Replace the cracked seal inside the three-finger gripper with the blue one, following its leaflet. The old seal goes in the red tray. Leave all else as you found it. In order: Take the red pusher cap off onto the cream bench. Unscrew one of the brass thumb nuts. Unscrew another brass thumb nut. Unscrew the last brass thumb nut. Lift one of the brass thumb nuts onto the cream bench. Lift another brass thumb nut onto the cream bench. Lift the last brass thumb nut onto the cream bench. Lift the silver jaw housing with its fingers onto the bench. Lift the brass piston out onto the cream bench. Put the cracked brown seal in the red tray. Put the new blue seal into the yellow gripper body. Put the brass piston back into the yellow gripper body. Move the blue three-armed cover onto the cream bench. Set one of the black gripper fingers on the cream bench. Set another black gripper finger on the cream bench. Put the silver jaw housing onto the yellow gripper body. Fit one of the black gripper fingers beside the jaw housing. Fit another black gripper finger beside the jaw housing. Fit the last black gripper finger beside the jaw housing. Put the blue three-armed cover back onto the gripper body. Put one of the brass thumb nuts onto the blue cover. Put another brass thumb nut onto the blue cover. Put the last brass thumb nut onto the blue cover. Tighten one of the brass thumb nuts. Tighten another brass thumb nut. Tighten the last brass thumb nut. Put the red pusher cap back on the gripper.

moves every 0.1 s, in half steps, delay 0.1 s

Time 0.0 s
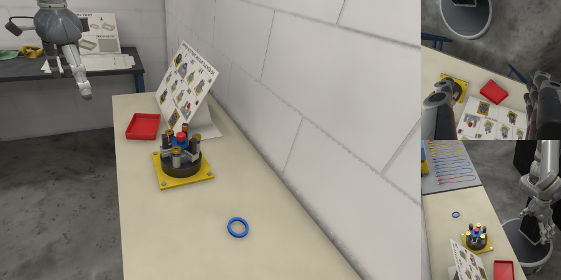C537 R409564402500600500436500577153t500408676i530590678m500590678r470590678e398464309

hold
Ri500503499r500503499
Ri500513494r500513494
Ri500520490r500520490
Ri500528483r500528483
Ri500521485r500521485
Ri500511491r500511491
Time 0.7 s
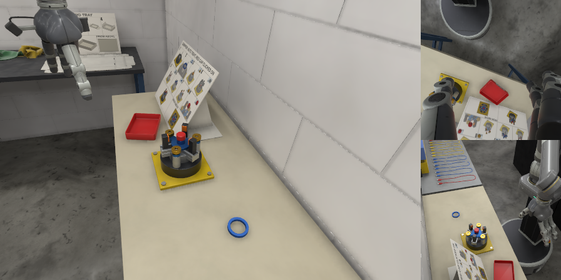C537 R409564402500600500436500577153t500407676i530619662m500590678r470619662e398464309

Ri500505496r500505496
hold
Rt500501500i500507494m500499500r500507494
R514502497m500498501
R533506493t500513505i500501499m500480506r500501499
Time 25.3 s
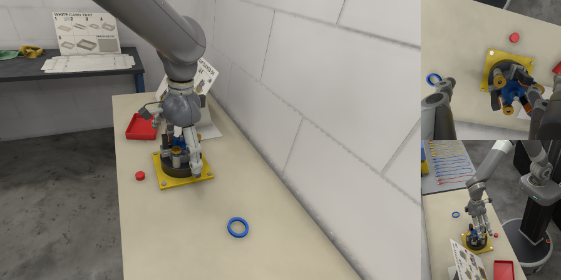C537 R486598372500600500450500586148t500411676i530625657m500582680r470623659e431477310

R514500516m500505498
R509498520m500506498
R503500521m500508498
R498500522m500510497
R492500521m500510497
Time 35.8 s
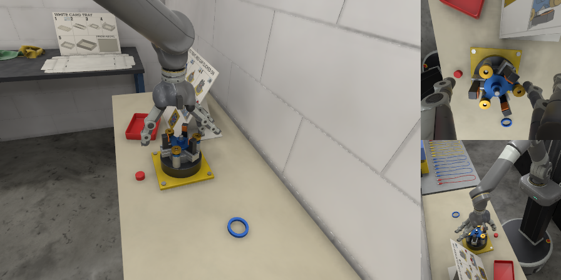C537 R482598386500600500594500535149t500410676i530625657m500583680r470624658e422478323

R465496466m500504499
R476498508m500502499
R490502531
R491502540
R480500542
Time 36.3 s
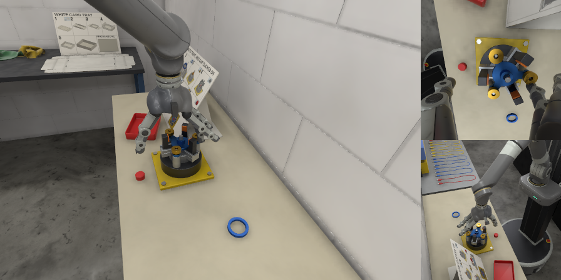C537 R478598382500600500595500532153t500411676i530625657m500592676r470624658e420476322

R469500542m500492503
R474500538m500486506
R493502529m500482507
R534502503m500484506
R561500479m500497501
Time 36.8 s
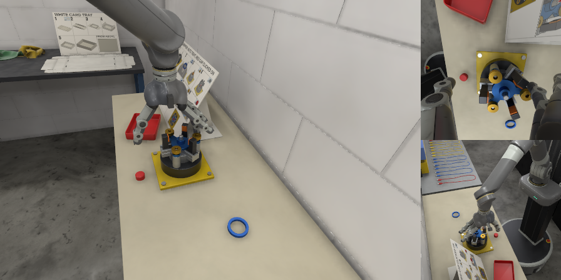C537 R475598391500600500594500535151t500411676i530625657m500585679r470624658e421479326

R547500478m500503499
R520500491m500505498
hold
hold
hold
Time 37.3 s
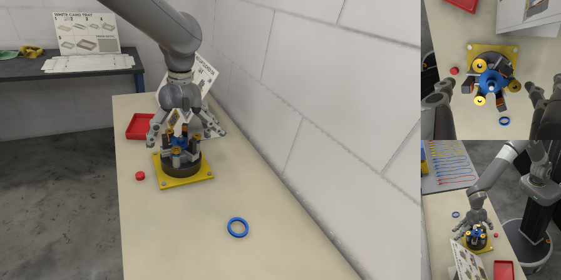C537 R483598388500600500594500535153t500411676i530625657m500587678r470624658e424480326

R483498463
R465498435
R465496461
R479500508
R491504532
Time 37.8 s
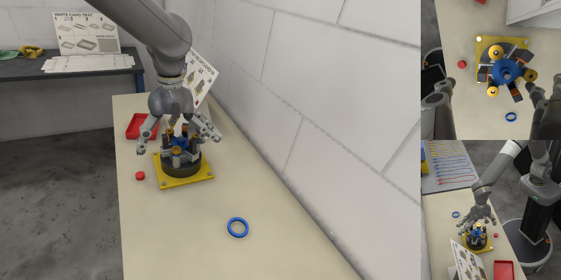C537 R477597379501600501594499535153t500411676i530625657m500587678r470624658e419475320

R493502538
R480502539
R467500541m500492503
R473500539m500486506
R495502530m500481508
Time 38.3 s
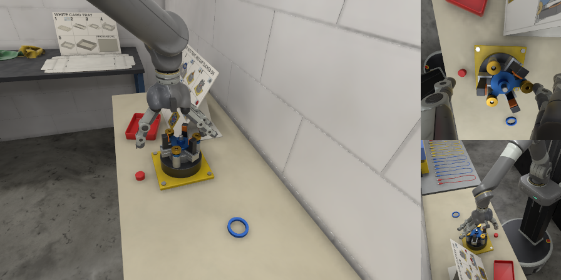C537 R474598388501600500594499534153t500411676i530625657m500599673r470624658e419477325

R540502500m500484506
R566500471m500497501
R532498442m500503499
R481496433m500505499
R466496464m500504499
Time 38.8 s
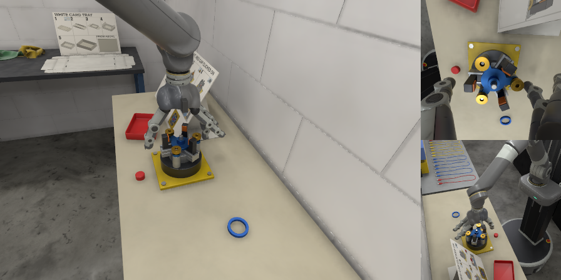C537 R481598382500600500594500535151t500411676i530625657m500585679r470624658e421476321

R481500504
R499502523
R506500528r500502498
R501500529m500499500
R492502528
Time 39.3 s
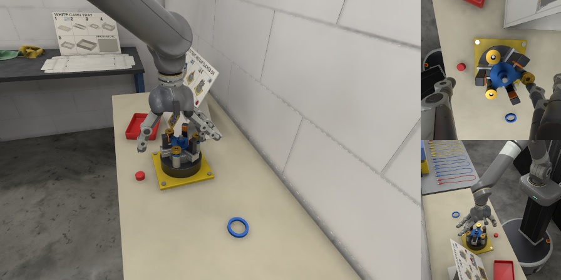C537 R479597382500600500594500533153t500411676i530625657m500590677r470623658e420477322

R487500525
R482500521m500493503
R478500517m500490504
R476500511m500488504
R476502504m500486505
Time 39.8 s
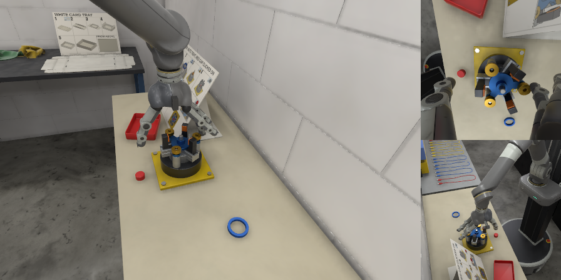C537 R476597388501600500594499534153t500411676i530625657m500596675r470623658e419477324

R478502498m500484505
R479502492m500484505
R484500485m500486505
R490500482
R496500481m500501500
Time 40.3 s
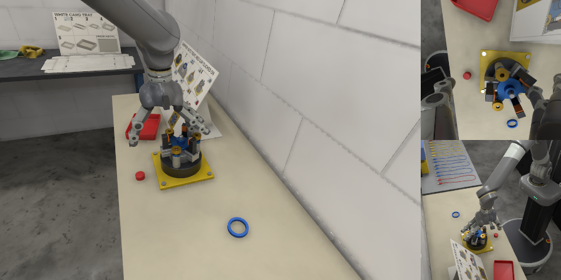C537 R470597387500600500593500536146t500410676i530625657m500579680r470623658e417475322

R500500481m500507498
R505500482m500508498
R509498482m500507498
R515498481m500507497
R519500486m500509497
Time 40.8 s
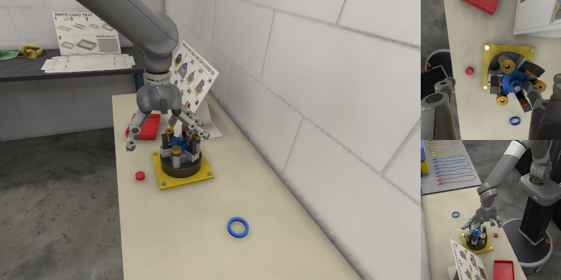C537 R471597382500600500594500535147t500411676i530625657m500581680r470623658e416474320

R523500491m500510496
R524500496m500512496
R524502503m500514495
R520500510
R514498516m500508497
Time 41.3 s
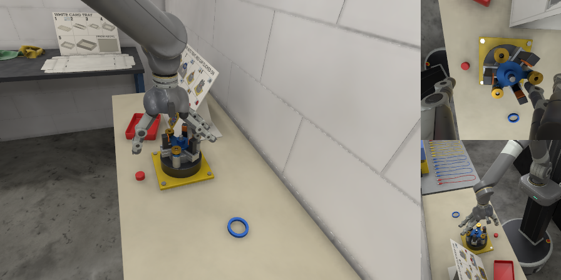C537 R477598379500600500594500534153t500411676i530625657m500590677r470623658e419475320

R508500517m500503499
R504500519m500499500
R500500519m500497501
R494500520m500495502
R490500520m500494503
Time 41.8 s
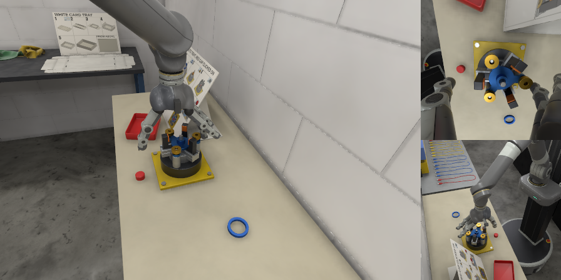C537 R478597385500600500594500535153t500411676i530625657m500595675r470623658e420477323

R487500517m500492503
R483500513m500491504
R479500508m500490504
R478500500m500489504
R482502495m500488504
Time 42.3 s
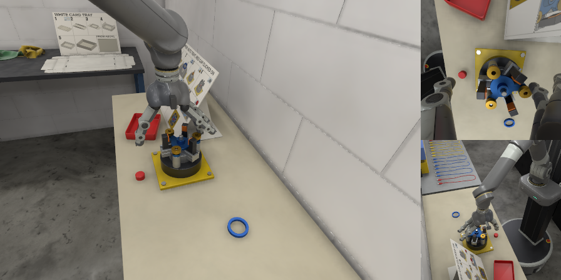C537 R474597389500600500593499536153t500411676i530625657m500592676r470623658e418477324

R483502489m500489504
R487500487
R492498483m500498501
R494500480m500501500
R501500479m500503499
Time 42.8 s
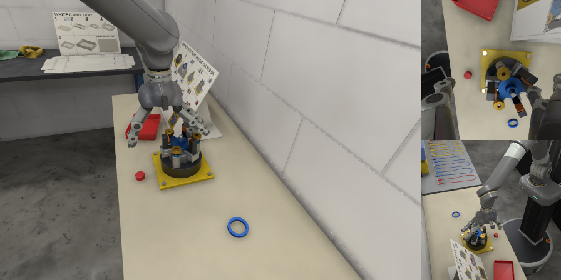C537 R470597386500600500594500535147t500411676i530625657m500580681r470623658e416475322

R506500480m500504498
R509500482m500506498
R513500483m500507497
R519500486m500508497
R520500491m500510496
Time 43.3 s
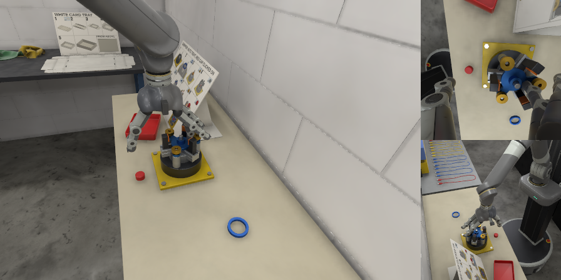C537 R472597380500600500594500535146t500411676i530625657m500580680r470623658e417474320

R520500498m500512496
R518500505m500512496
R518500509
R515500514m500507497
R510500518m500503499
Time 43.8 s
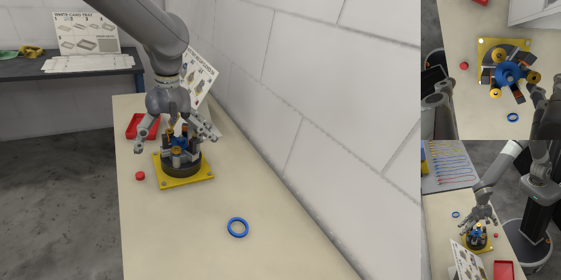C537 R478597380500600500594500534153t500411676i530625657m500592676r470623658e420476321

R504500519m500500501
R499500521m500498501
R499500521m500495502
R515502517m500493502
R532502513m500492503
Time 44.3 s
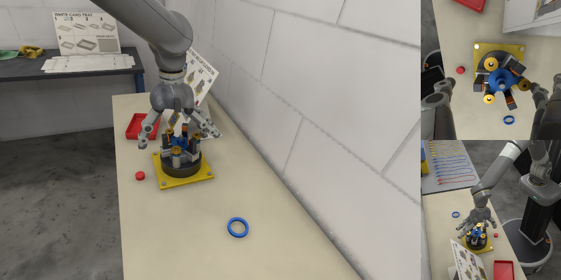C537 R479598386500600500594500535153t500410676i530625657m500594676r470623658e421478324

R528502508
R512502503m500498501
hold
hold
hold
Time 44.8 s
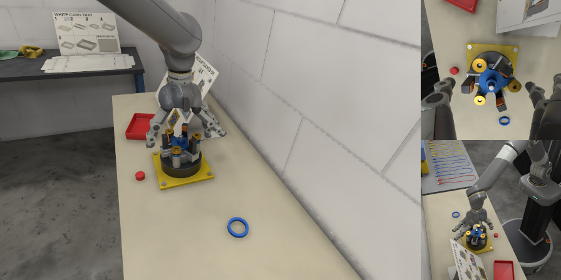C537 R483598387500600500594500535153t500410676i530625657m500587678r470623658e424480326

R501500498500524500500
R499498497500548500500
R498498496500568500500
R496500495500582500500
R494500494500586500500
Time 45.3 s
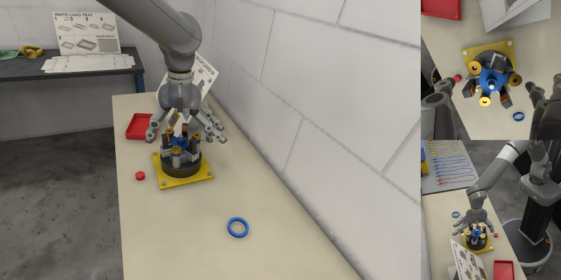C537 R483598387500600500600500493153t500410676i530625657m500587678r470623658e420480328

R493500496500588500500
R491500499498588499500
R489500502498586499500
R489500507500586500500
R490500508500584500500
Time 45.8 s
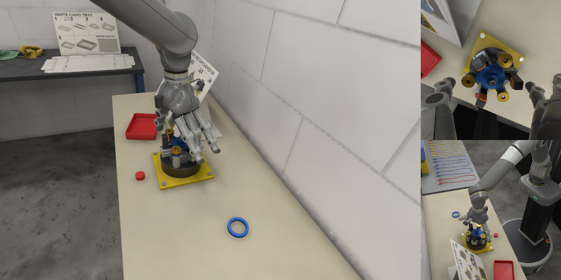C537 R481598386500600500560500420153t500410676i530625657m500587678r470623658e414480332

R493500507500566500500
R497500505500544500500e493502507
R499500502500522500500
hold
hold
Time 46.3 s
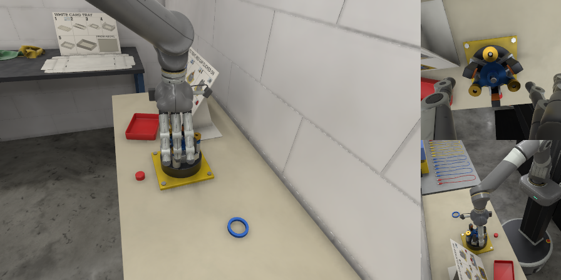C537 R479598388500600500517500402153t500410676i530625657m500587678r470623658e411481335

R474500514
R457500527
R475500529498500499500
R505500522
R524500511
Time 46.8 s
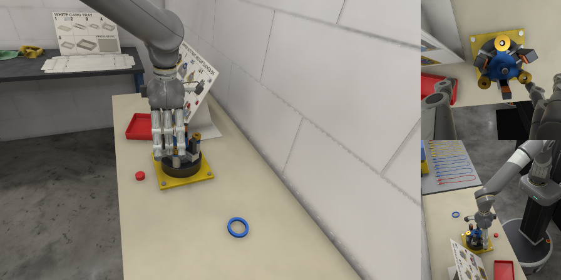C537 R474598393500600499518499402153t500411676i530625657m500588678r470623658e409481337

R531498503
R535498508m500494502
R534500514m500491504
R531500508m500489504
R521500492m500487505
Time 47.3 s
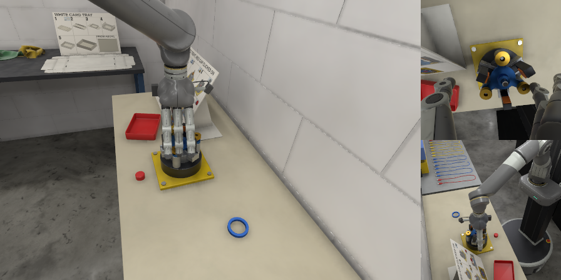C537 R482598395500600499517499401153t500411676i530625657m500593676r470623658e414485339

R495500471m500490503
R466498460m500499500
R442498491m500504499
R436500533
R471502538m500503499
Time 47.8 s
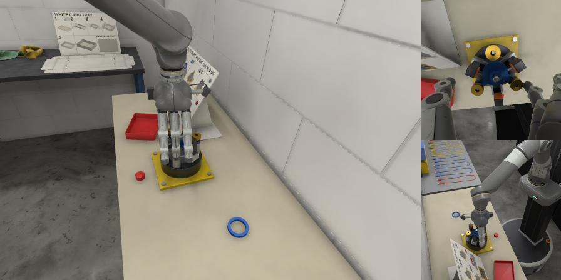C537 R474598391500600500518500402152t500411676i530625657m500585679r470623658e408480336

R510502521
R533500504
R540498500
R547498508
R550498518m500492503
